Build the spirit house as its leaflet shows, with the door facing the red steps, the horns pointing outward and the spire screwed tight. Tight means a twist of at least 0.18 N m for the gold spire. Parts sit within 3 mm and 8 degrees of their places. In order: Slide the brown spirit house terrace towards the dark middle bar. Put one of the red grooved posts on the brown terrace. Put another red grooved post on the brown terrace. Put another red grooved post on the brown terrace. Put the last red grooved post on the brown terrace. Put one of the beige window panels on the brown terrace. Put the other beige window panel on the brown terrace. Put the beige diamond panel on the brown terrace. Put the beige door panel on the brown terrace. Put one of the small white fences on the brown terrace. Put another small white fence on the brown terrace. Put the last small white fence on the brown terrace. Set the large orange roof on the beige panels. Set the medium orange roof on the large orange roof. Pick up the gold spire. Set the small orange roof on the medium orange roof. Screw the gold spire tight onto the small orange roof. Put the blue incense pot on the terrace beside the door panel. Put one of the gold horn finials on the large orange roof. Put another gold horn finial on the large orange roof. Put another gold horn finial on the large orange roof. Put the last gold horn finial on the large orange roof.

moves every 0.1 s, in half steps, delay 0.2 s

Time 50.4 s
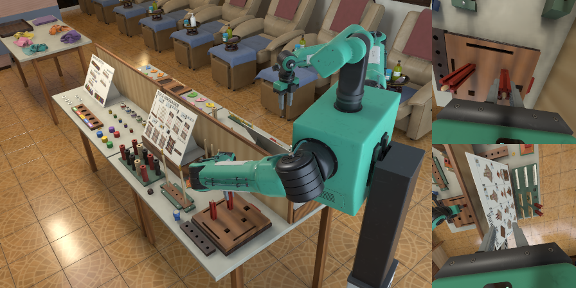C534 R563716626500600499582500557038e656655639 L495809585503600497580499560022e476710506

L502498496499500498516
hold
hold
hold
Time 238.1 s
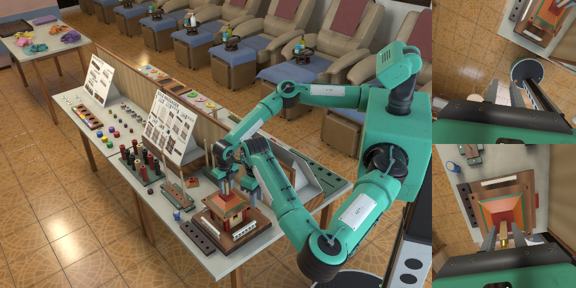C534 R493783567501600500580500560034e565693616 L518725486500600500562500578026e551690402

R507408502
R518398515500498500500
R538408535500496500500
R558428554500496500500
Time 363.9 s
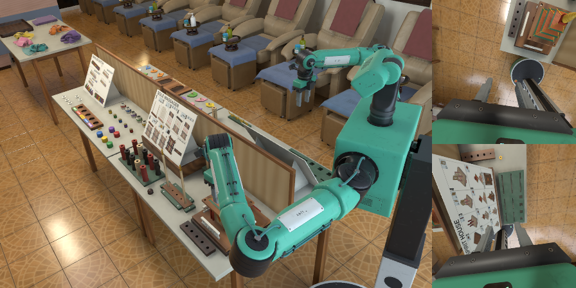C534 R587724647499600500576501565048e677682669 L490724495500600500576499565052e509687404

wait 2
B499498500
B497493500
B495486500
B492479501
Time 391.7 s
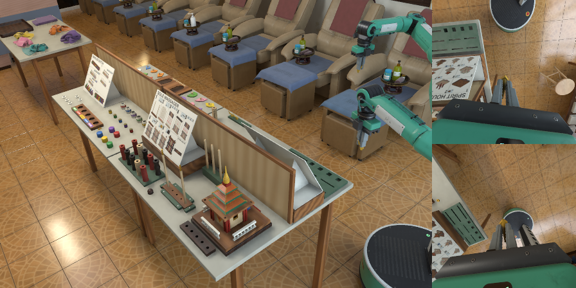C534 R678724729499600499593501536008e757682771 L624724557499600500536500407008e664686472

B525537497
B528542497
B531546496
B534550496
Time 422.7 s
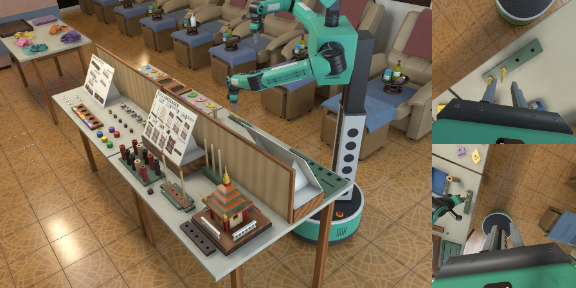C534 R553725860500600500537500593026e622684921 L512818802499600500484500401032e544729721

L504546498
L502536498
L502518498
hold
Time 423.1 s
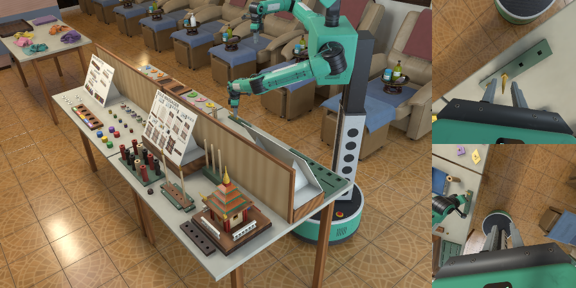C534 R553725860500600500537500593026e622684921 L512827802499600500484500401032e547735723

hold
L502498498500500502468
hold
hold
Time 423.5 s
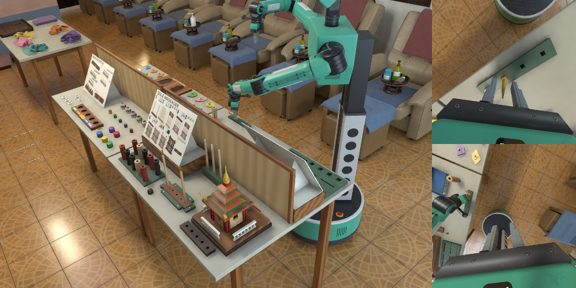C534 R553725860500600500537500593026e622684921 L512829802499600500484500401025e547735724

hold
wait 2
R493512488500516500506 L502472498
R483530479500532500500 L502444498e483466489
R472548467500550500500 L500416496e477448481
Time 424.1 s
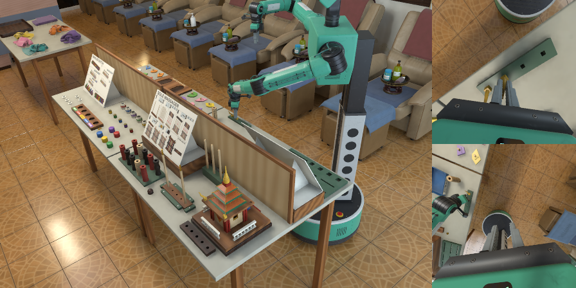C534 R553725860500600500538500592026e621684921 L512829802499600500484500401008e546734723

R466560462500562502500 L502398494e475442477
R462566458500568502500 L505390486500494498500e476442465
R462566458500570502500 L508398472500484498500e478444455
R462566456500570502500 L512416453502462498500e481454441
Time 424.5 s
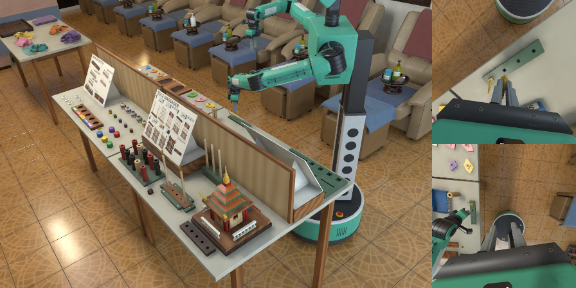C534 R546737853500600500571500571032e611684918 L512810802498600500485500401008e541722716

R462566456498572502500 L515432439500440500500e486462431
R462568456498572502500 L516444427500430500500e490468424
R460568458498570502500 L518448421500428498500e494470422
R462566458500570502500 L520450419500428498500
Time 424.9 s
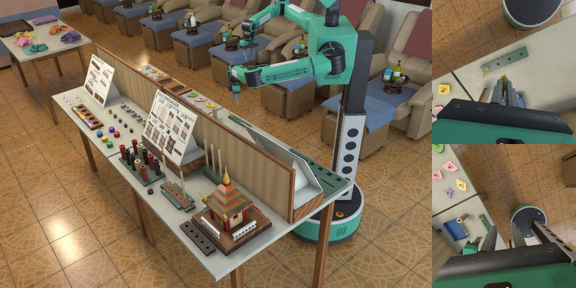C534 R537751844500600500597500525032e598687912 L515794792498600500517501401008e537712701

R462566458500570502500 L520450419500426498500
R462566458500570502500 L522452419500426498500
R462568460498570502500e444526459 L520452417500426498500
R462566458498570502500 L520452417500428498500
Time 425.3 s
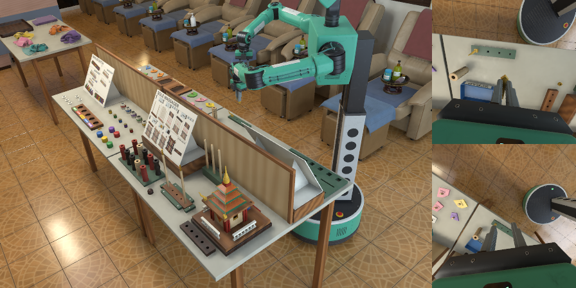C534 R529766836500600500597500474032e586692905 L518783775498600500565501424008e538707683

R460566458500572502500 L520450417500428498500e518472425
R460566458500572502500 L522450419500428498500
R462566460500570502500 L520450419500428500500
R462566460500570502500 L520452419498426498500
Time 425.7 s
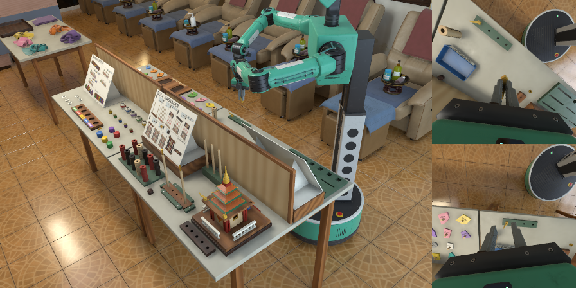C534 R519783826499600500565500424032e575699895 L522771756499600500596501473008e542701665

R462566460500570502500 L520450419500426498500
R462566460498570502500e459542442 L520450419500428498500e540474428
R466568462498568502500 L520450421500428500500
R470570468500558502500 L520452421500428500500
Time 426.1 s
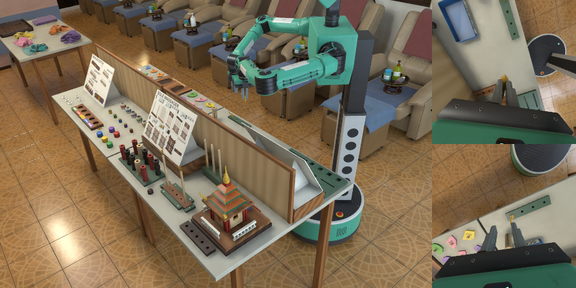C534 R510798818500600500519500402032e566708884 L526761739499600500596501527008e550696649

R477572475500546502500 L520452421500428498500
R485562485500526502500 L520450421500430498500
R496546494 L520450423500430498500e553478443
R500524500 L520450423498428500500e557476443
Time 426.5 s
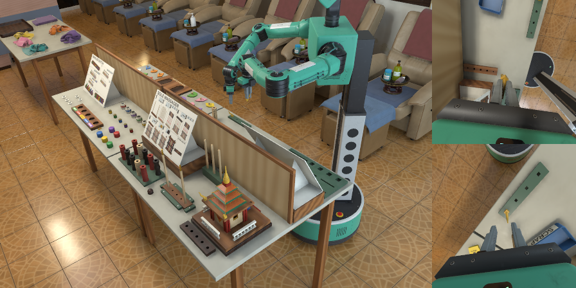C534 R505812812499600501487500401032e562718875 L529752724500600500574500567008e561692634

R502506502500500502500 L520450423498428500500e557482449
L520450423500428498500e563488447
L520450423500428498500
L520450423500428500500
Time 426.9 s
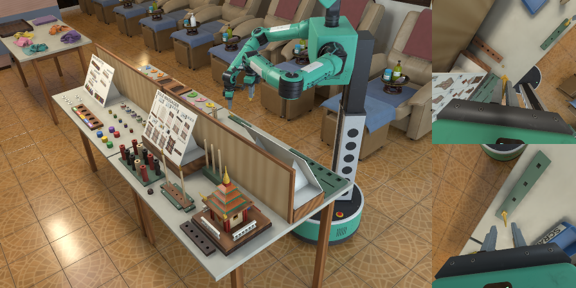C534 R505816812499600501485500401032e562719873 L533742707500600500530500595008e575688621

L518450425500430500500
L518450425500430500500
L518454429500434498500
L515462443500448498500
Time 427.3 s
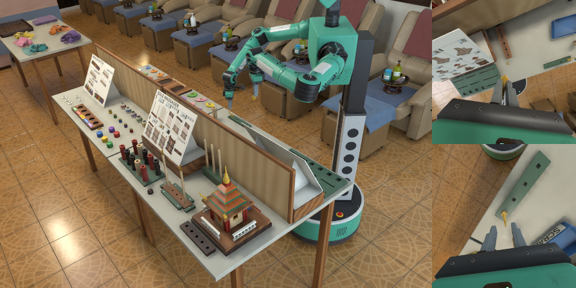C534 R505816812499600501485501401032e562719874 L537731690500600501477499597008e590687611

L512474463498464500500
L507486484498480500500
hold
hold
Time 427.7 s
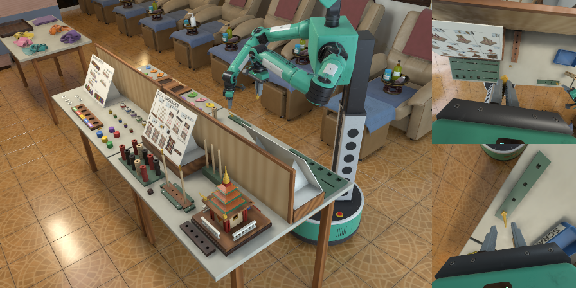C534 R505816812499600501485501401032e562719873 L539725679500600501445499584008e598688608

L502498502
hold
hold
R502498504 L504498504
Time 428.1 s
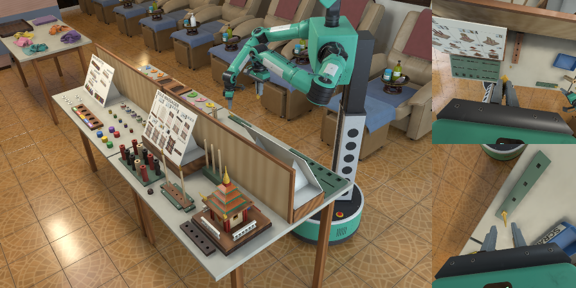C534 R505816812499600501485501401032e562719873 L539724679500600500444500583008e598688608

R500498504 L504498508
hold
hold
hold
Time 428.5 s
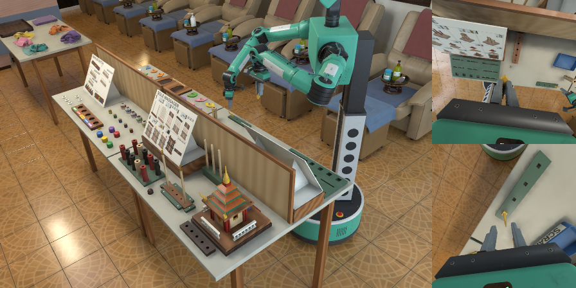C534 R504816812499600501485501401032e562719874 L540724680500600500444500583008e597688608

R506514498498500498500
R510530493498500494500
R508544496
R502548498
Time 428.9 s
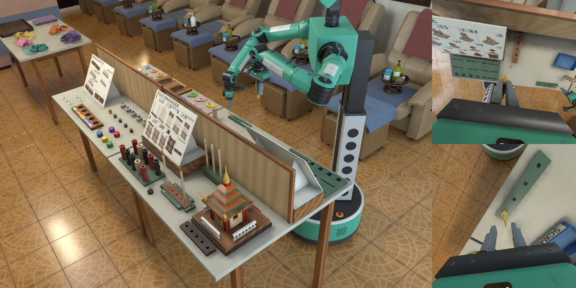C534 R505818811500600500485500401032e562722872 L540724679500600501444500583008e597688608

R502548502
R502538502
R504520500
hold
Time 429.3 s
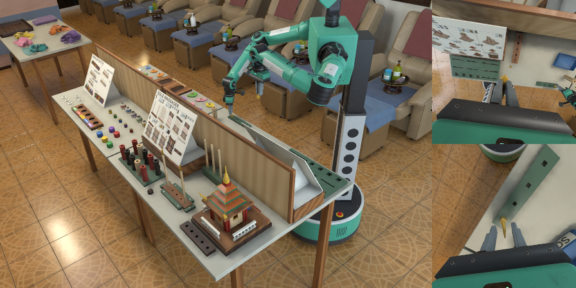C534 R505828811502600500485500401032e562728869 L539725679500600501444500583008e597688608

R502498502
R502498504500500500468
hold
hold
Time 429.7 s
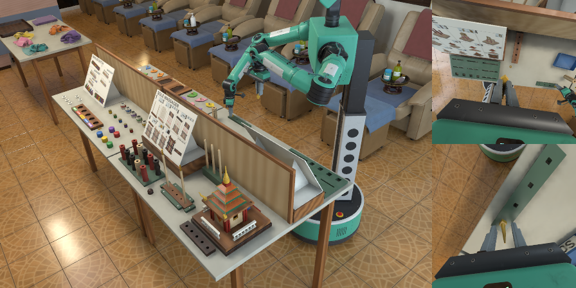C534 R505830811501600500485500401032e562728868 L540724679500600501445500583008e597688608

hold
hold
hold
R502474500
R502446502
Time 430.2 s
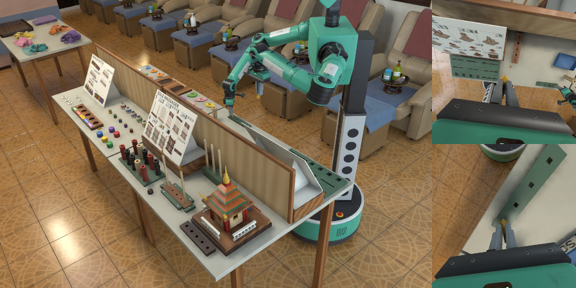C534 R505830811502600500485500401008e562728868 L540725679500600501444500583008e597688608

R502416502
R504398502e497440526
R508388508
R517388515500504500500
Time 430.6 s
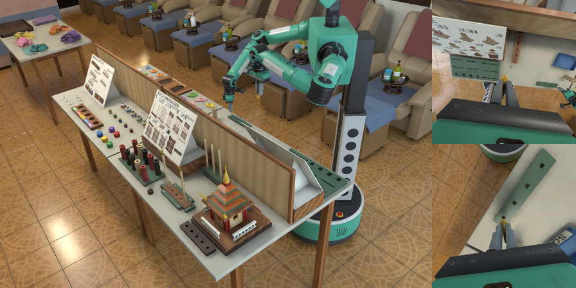C534 R505817811501600500485500401008e562719874 L539725680500600501445500583008e597688608

R530396528500512500500
R542404540500522500500
R551410549498526498500
R553412555498528498500
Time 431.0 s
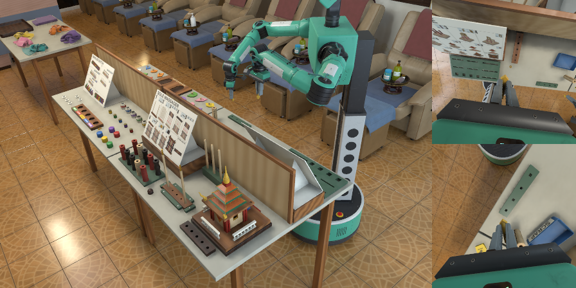C534 R511792816500600500477500403008e567706885 L539725679500600501445500583008e597688608

R555416557500528498500e553454559 Le494502502
R557416555502526500500 Le496494502
R557416555500526500500
R557416555500528498500
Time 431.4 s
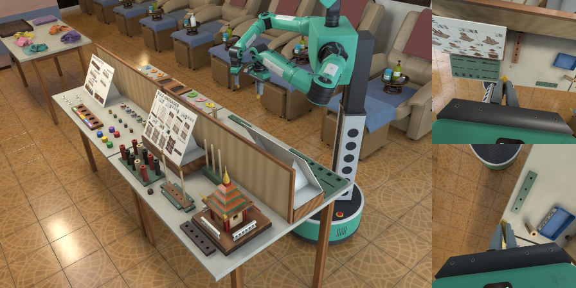C534 R522774828500600500458500409008e579697899 L540724680500600501444500583008e597687608

R555416555500528498500
R555416555500526498500
R557416555500526500500
R557416555500526500500
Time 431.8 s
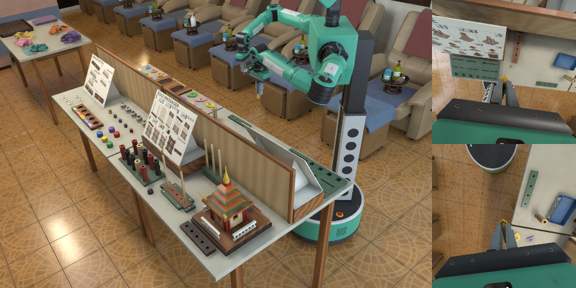C534 R532759838500600499443499418008e594690910 L540724680500600501444500583008e597687608

R557416555500528498500e572478532
R555416555500528498500e570478526
R555416553500526498500
R553420551500524498500
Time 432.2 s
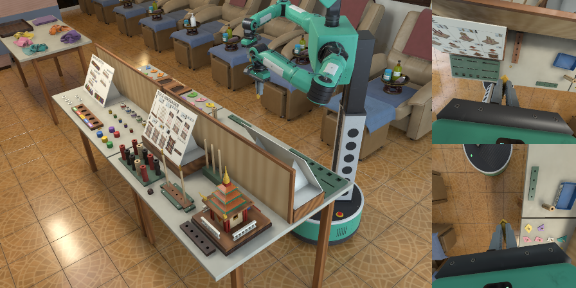C534 R543741849499600499428499430008e610686918 L540724680500600500444500583008e597687608

R542436540500520500500
R530456528502514500500
R515478515502508498500
R504492504
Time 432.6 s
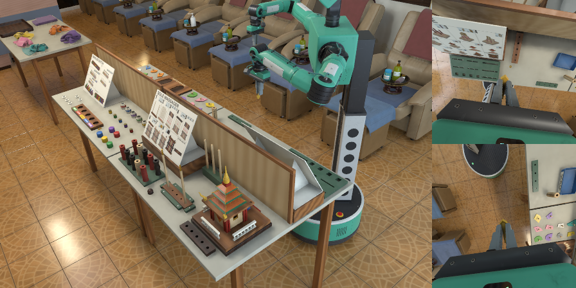C534 R553726859499600499418499443008e622685921 L540724680500600500444500583008e597687608

hold
hold
R504498500
hold
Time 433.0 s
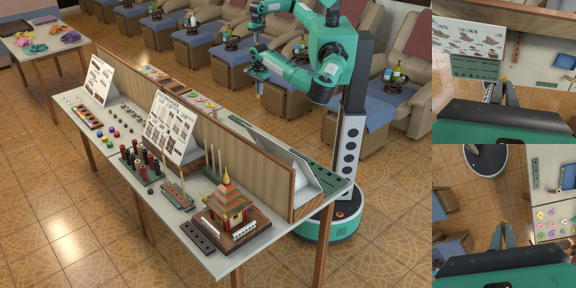C534 R553724860500600500417500444008e622685921 L539725680500600500445500583008e597687608

R504498500
R504498500
hold
hold
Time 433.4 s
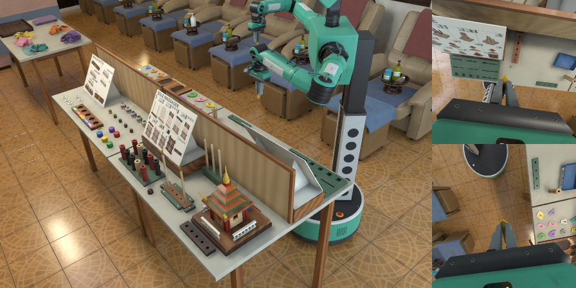C534 R554724860500600500417500444008e622685921 L540724680500600500444500583008e597687608

hold
B500501500
B497504500
B493509500
B489514501
B485519501
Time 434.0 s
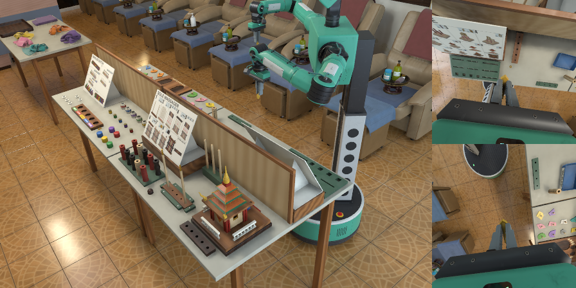C534 R554725859500600500417500444008e624685919 L540724679501600500445500583008e598687606

B481524501
B478529501
R502498496 B475533501
B472536501
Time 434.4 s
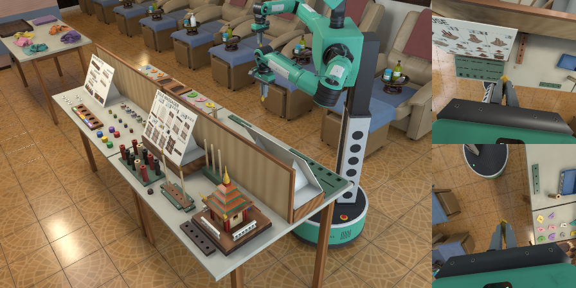C534 R562724848500600500417500444008e630685909 L548724667500600500444500583008e606687595

B469540501
B466544502
B463548502
B461550502
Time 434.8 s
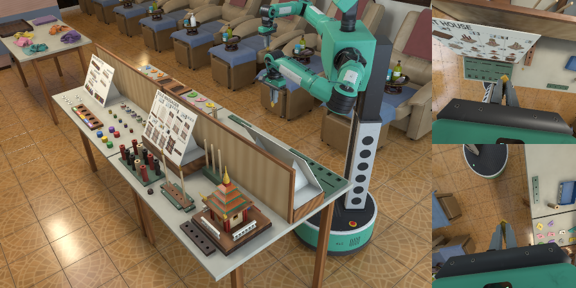C534 R571725832500600500417500444008e641685891 L558724652500600500444500583008e618687578

B460553502
B458555502
B456557502
B455557502
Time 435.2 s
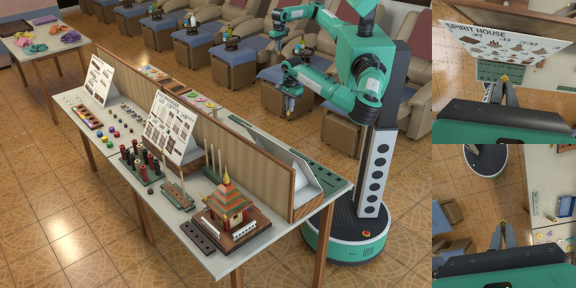C534 R586724808500600500418500443008e656685867 L574724628500600500443500582008e635687554

B455558502
B454559503
B454560503
B454560502
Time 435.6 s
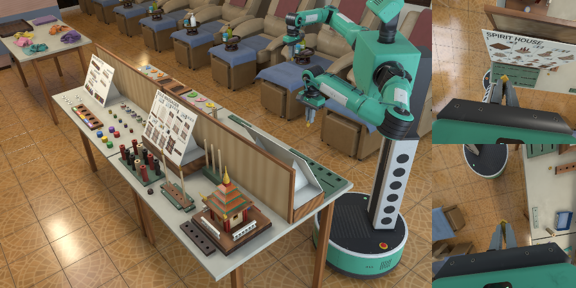C534 R603724782500600500418500443008e672685841 L592724601500600500443500582008e653687527

B455558502
B456557502
B458556502
B459554502
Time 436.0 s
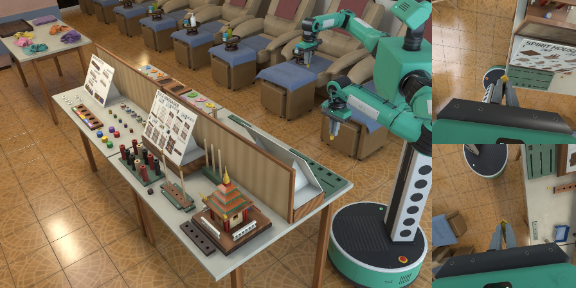C534 R620724754500600500418500442008e689685814 L610725574500600501442500582008e672687501

B460551502
B462548502
B465545502
B468542502
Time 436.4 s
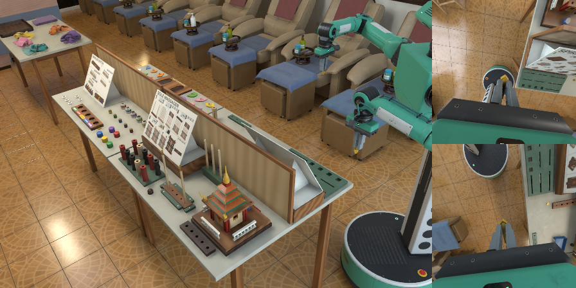C534 R637724727500600500419500442008e704685791 L629725547500600501442500581008e689687478

B470539501
B473535501
B477530501
B480526501
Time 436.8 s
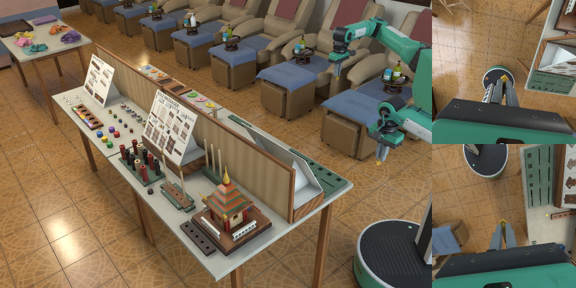C534 R649724709500600500419500441008e715685774 L641725529500600501442500581008e702687460

B484521501
B487517501
B491512500
B495507500
